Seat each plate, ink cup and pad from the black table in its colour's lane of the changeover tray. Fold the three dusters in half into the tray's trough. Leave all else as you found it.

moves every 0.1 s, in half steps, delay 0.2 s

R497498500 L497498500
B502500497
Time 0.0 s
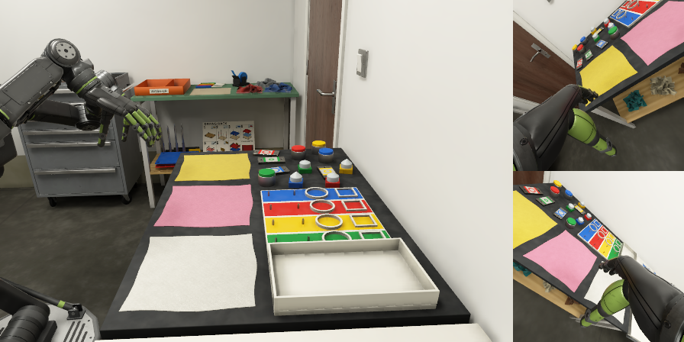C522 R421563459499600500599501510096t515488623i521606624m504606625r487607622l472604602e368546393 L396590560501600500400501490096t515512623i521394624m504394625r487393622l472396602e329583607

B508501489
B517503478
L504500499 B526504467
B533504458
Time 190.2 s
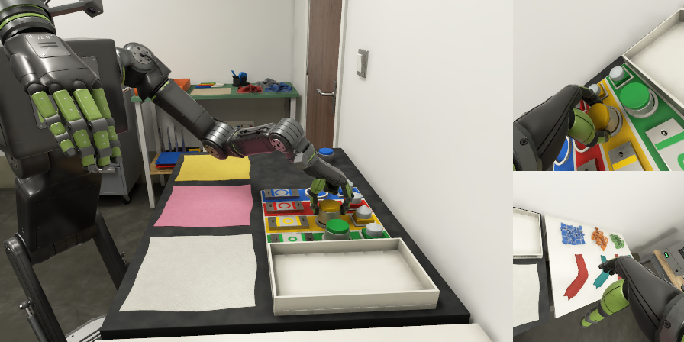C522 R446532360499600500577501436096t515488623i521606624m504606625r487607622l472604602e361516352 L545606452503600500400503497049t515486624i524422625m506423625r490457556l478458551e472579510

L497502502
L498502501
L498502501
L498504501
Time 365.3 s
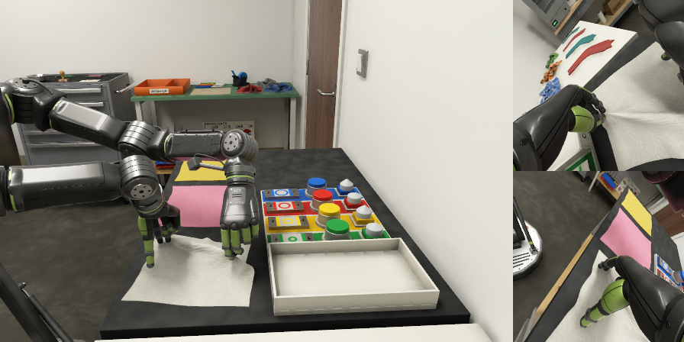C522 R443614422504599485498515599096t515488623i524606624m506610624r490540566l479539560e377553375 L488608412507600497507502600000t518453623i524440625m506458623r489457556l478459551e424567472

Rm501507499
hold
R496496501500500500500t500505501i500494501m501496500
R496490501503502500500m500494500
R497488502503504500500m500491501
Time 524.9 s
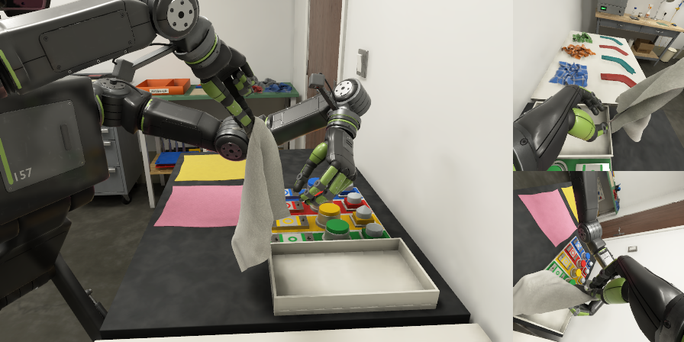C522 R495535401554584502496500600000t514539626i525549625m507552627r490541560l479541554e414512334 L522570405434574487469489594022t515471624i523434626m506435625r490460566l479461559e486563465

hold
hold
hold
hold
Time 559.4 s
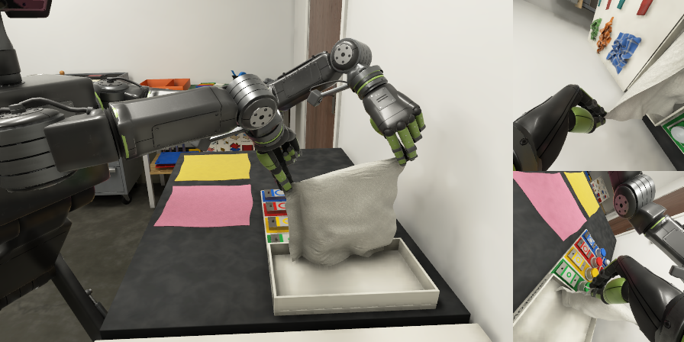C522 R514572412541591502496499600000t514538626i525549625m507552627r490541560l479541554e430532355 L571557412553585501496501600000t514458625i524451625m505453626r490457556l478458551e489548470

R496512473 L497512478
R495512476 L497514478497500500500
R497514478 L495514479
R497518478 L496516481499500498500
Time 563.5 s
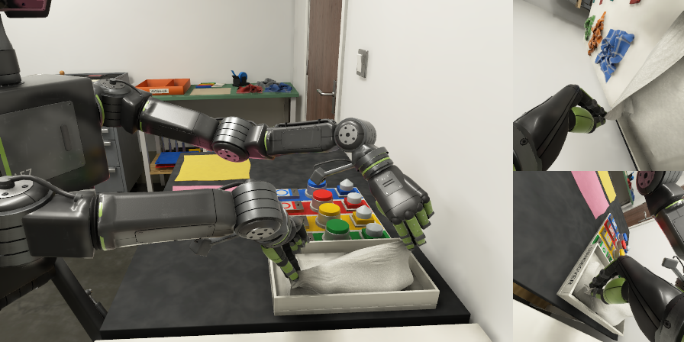C522 R515603386541591501496501600000t514538626i525549625m507552627r490541560l479541554e427550346 L571591394553585498496505600000t514458625i524451625m505453626r490457556l478458551e485562459

R497508510 L495518521504500502500
R495508511 L497516520
R495506511 L495516521502500503500
R495506511 L495516521504500502500
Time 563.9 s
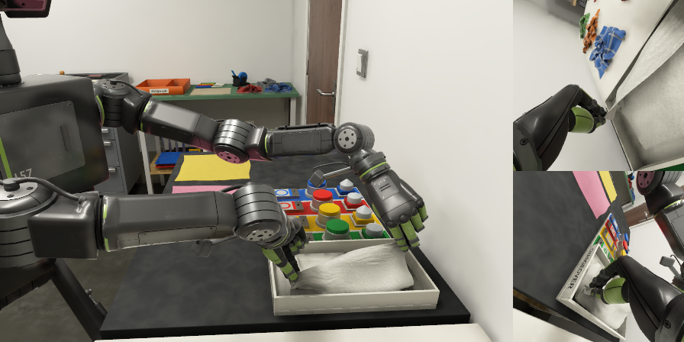C522 R515605388541591501496501600000t514538626i525549625m507552627r490541560l479541554e427551347 L571595398551586500496502600000t514458625i524451625m505453626r490457556l478458551e485564461

R494506509 L497518520504500502500
R494508509 L497518520505500504500
R497506510 L494518519507500503500
R497506510 L496518518507500503500
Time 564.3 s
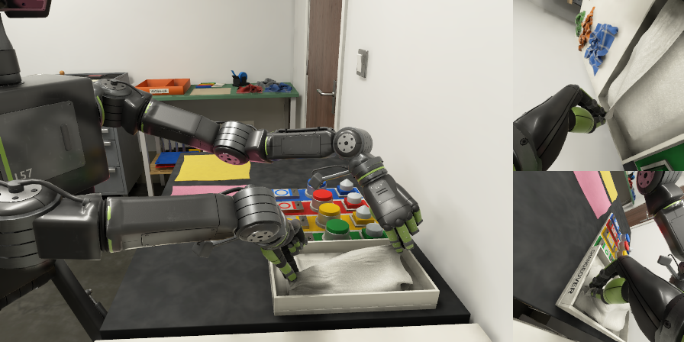C522 R514607391541591501496501600000t514538626i525549625m507552627r490541560l479541554e427552348 L571600403549587502496500600000t514458625i524451625m505453626r490457556l478458551e485566464

R495506511 L497518520507500503500
R495506511 L496516518506500501500
R497506510502500499500 L494518519506500501500
R497508510503500500500 L495518521504500502500
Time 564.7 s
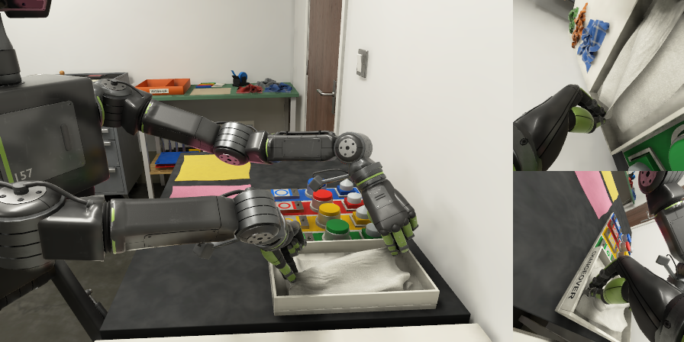C522 R514609393541591501496501600000t514538626i525549625m507552627r490541560l479541554e427553349 L571604407547588506496495600000t514458625i524451625m505453626r490457556l478458551e485567465

R497506510504500502500 L497516520504500502500
R497504510504500502500 L497514517504500499500
R497502507504500502500 L496510512504500499500
R497502502 L496506508
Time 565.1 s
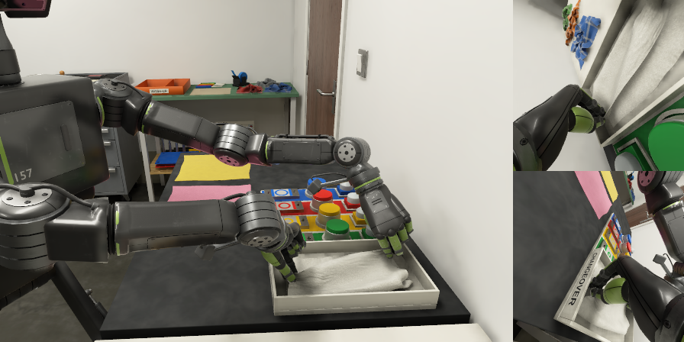C522 R514611396540592503496498600000t514538626i525549625m507552627r490541560l479541554e428555351 L570609411546588509496492600000t514458625i524451625m505453626r490457556l478458551e484568467

L496500505
hold
L496498501
hold
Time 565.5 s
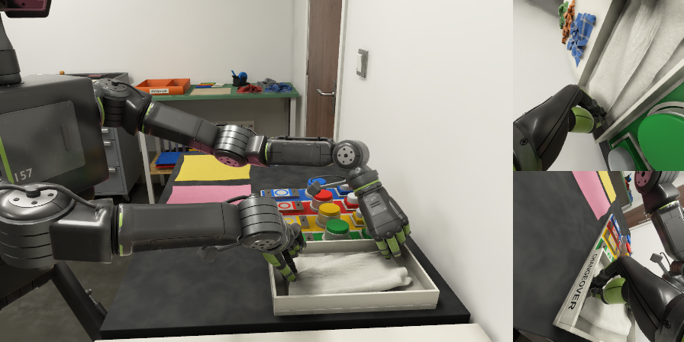C522 R514612396539592504496497600000t514538626i525549625m507552627r490541560l479541554e428555352 L570610413546588511496490599000t515458625i524451625m505453626r490457556l478458551e484569468

hold
R497498500503500500500 L497496500507500500500
R497498500507500500500 L497496502512500499500
R494498499510500500500 L498494504516500498500
R496498498512500499500 L499492506519500499500
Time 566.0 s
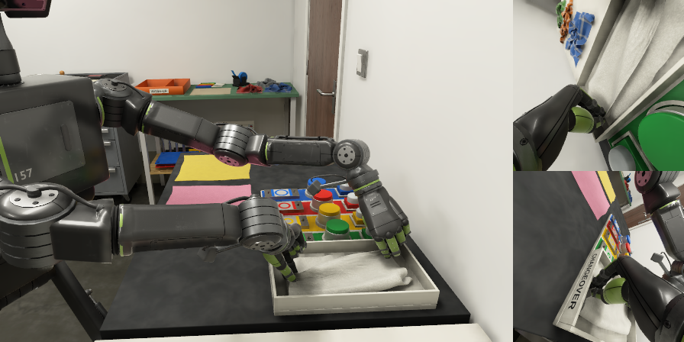C522 R515612397539592506496495600000t514538626i525549625m507552627r490541560l479541554e428556353 L570610413546588514496486599000t515458625i524451625m505453626r490457556l478458551e485568467

R496498498509500499500 L498490504517500500500
R497498500507500500500 L497492502512500499500
R496498501
hold
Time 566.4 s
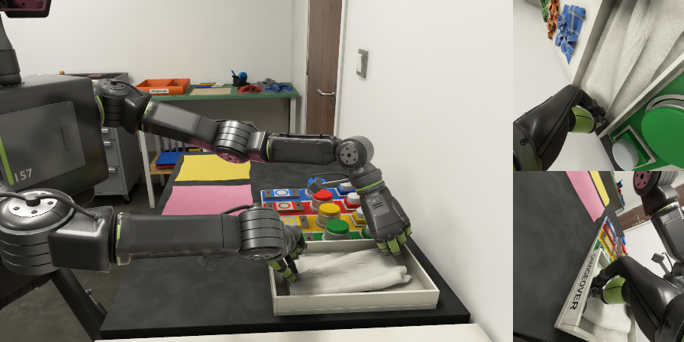C522 R515612396539591513496488599000t514539626i525549625m507552627r490541560l479541554e428558353 L571609414546585524496474597000t515458625i524451625m505453626r490457556l478458551e485564463

hold
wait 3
R497500500
hold
R496500501
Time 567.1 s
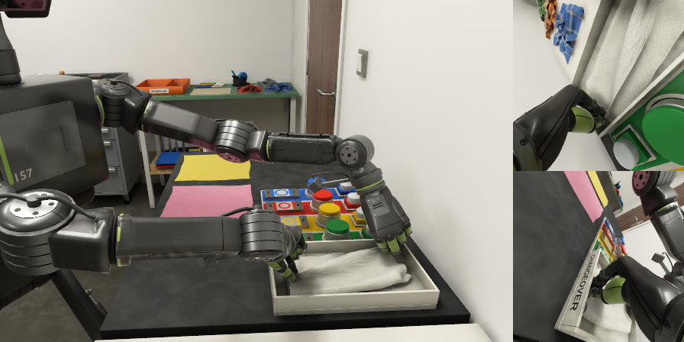C522 R515612397539591513496487599000t514539626i524549625m507552627r490541560l479541554e428558353 L571609415546585525496474596000t515458625i524451625m505453626r490457556l478458551e485564463

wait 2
Rt502511497m499494497
Rt502512496i498494498
Rt502513496m499493497r500501499l500500499
Rt502514495i498493497m499493496r500501498l500501498
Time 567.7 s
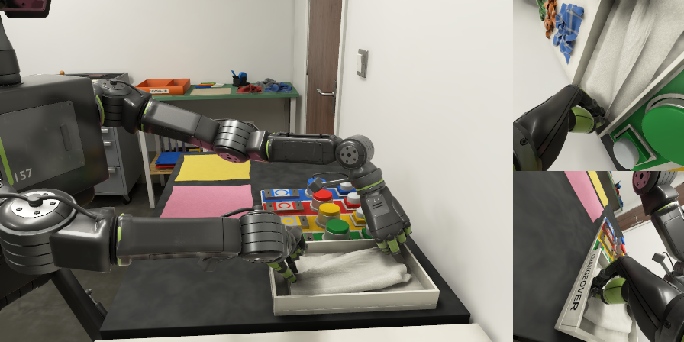C522 R515612397539591513496487599000t514539626i525549625m507552627r490541560l479541554e428558354 L571609415546585525496474596000t515458625i524451625m505453626r490457556l478458551e485564463

R497500502t502512496i498496498m499495497l500500499
R496500508t501501499i500509502m499505499r500500502l500500502
R494498512t501489499i500517501m499515499r500498504l500499504
R495498513t501484499i500518500m500518499r500497505l501497504
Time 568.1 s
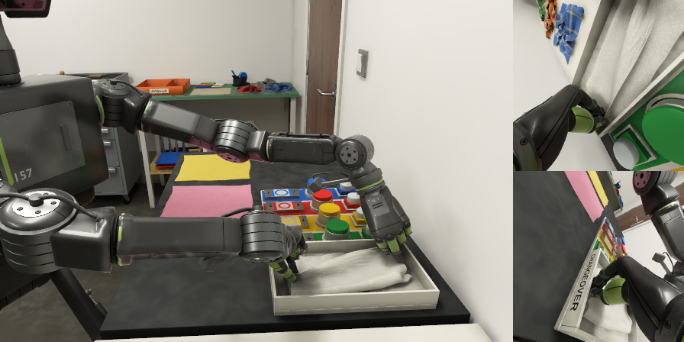C522 R515613397538591513496487599000t514539625i524550625m507553626r490542559l478541553e428558354 L571609415546585525496474596000t515458625i524451625m505453626r490457556l478458551e485564463

R496498512t501482499i500516500r500498504l501498503
R496498512t501486499i499511499m500507500r500499503l501499503
R494498509t502489499i499504499
R495498503i500501500r500501502
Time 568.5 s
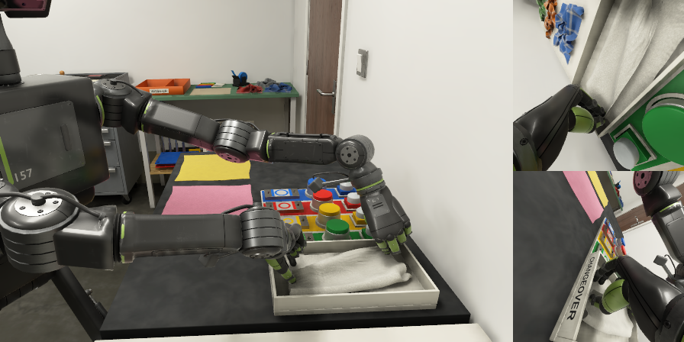C522 R515613400538591513496487599029t514525624i524568626m507570625r490539564l479538558e428558354 L571609415546585525496474596000t515458625i524451625m505453626r490457556l478458551e485564463

Rt502495500
Rt502497501
Rt502499502
Rt502501501i500497499m500498499
Rt501507500i499495499m500496499r500500498l500501498
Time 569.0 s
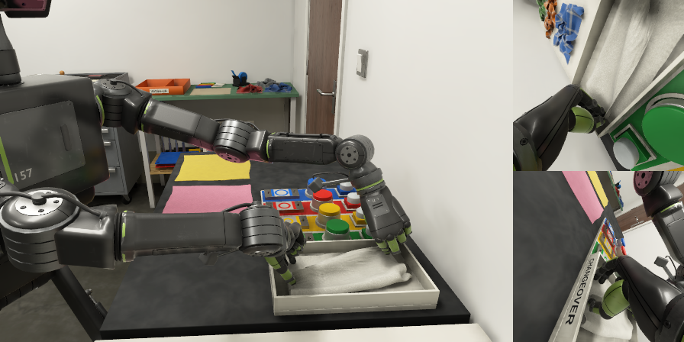C522 R515613401539591513496488599038t514518623i524571626m506571625r490540566l479539559e428558355 L571609415546585525496474596000t515458625i524451625m505453626r490457556l478458551e485564463

Rt501510499i499494499m500494499r500500497l501500497
Rt501501500i499500500m500500501r500500501l500500501 L497498500
R497496502t501504500i500498500m500499500r500500501l500500501 L496500498
R496494501t501503500i500498500m500498500r500501498l500501498 L497502495
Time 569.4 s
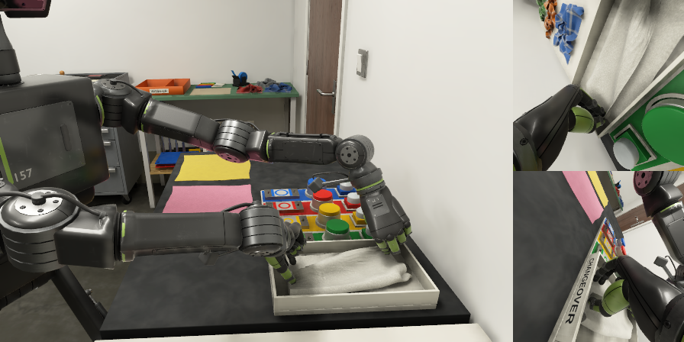C522 R515613401539591513496488599026t514525623i523566625m506567624r490540564l479539557e428558355 L571609415546585525496474596000t515458625i524451625m505453626r490457556l478458551e485564463

R496494501t501502500i500498500m500498499r500500497l501500497 L497504495
R494494499i500499500r500500497l501500497 L495500496
Rm500499500r500501498l500500499
Rt500499501m500500501r500501499
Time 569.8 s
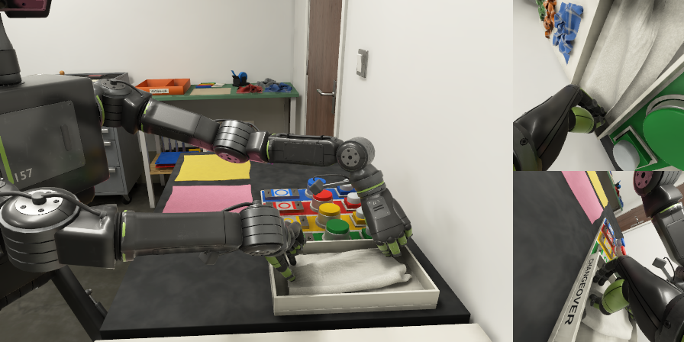C522 R515612401538591513496487599023t515527623i523564625m506566625r490541563l479540557e428558355 L571610414546585525496474596000t515458625i524451625m505453626r490457556l478458551e485564462

R497496500t500498501r500500501l500500501
hold
Ri500499500m500499500r500500502l500500502
Rt500498500i501506500m500505500r500500502l500499502
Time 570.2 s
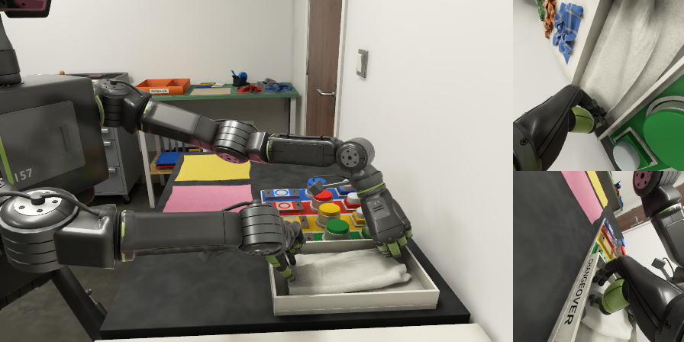C522 R515612401538591513496487599024t515525624i523564625m506566625r490541562l479539556e428558354 L571610414546585525496474596000t515458625i524451625m505453626r490457556l478458551e485564462

Rr500500502l500500502
Rt500498500r500500502
Rr500500502l500500502
hold
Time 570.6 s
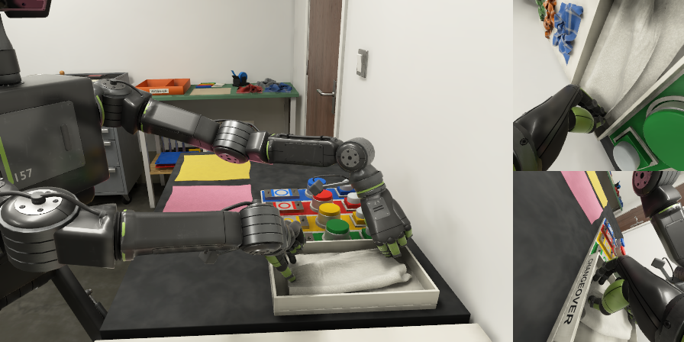C522 R515612401538591513496487599031t515524624i524569625m506570625r490541564l478539558e428558354 L571610414546585525496474596000t515458625i524451625m505453626r490457556l478458551e485564462

Lt501493497i499502499m500501498r500501502l500501501
Lt501502499i500493501m501492500r500502506l501501503
Lt501508500i501489500m501490499l501502507
Lt501509500i501487500m501488501l501502506
Lt501509500i500487499m500492500r500500502
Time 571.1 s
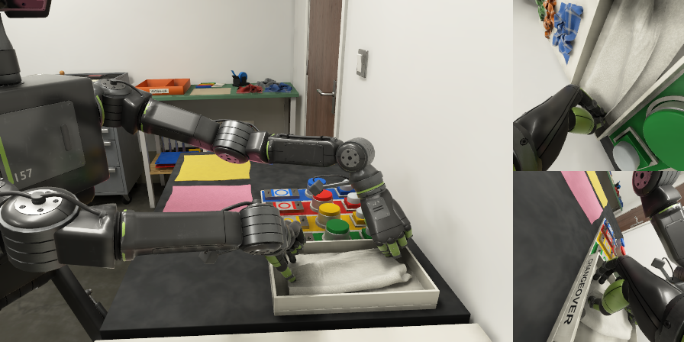C522 R515612401538591513496487599032t515523624i524570625m506570625r490541566l478539560e428558354 L571610414546585525496474596000t514461624i523449626m506447625r490459561l478459554e485564462

Lt500504500i500489499r500500502l500501502
Lt500501500i500491500m500499500r500500502l500500502
Lt500499500r500500502
Lt500496499i500496501m500501500r500500502
